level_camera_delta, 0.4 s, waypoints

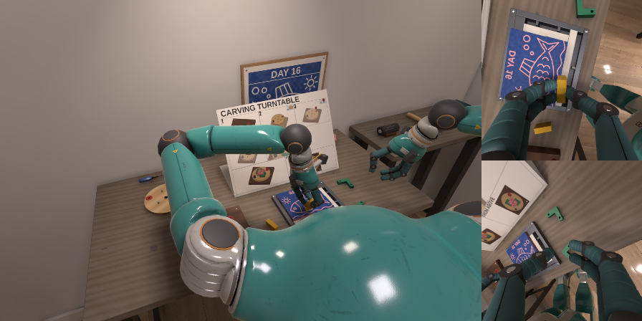R 397 522 630, -32 91 25, 90 38 -22, 22, tips 0 -20 145, 12 19 147, -12 19 147. L 178 564 553, 26 96 7, 49 -7 -87, 9, tips 0 13 145, 12 -13 146, -12 -13 146. Base. Camera 1471, -2 59 80, 100 4 0

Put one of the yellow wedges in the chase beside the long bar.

R501500500500500500499t500500500i500500500m500499500 L530516490503520512491t500490496i500508497m500509497 B500500500
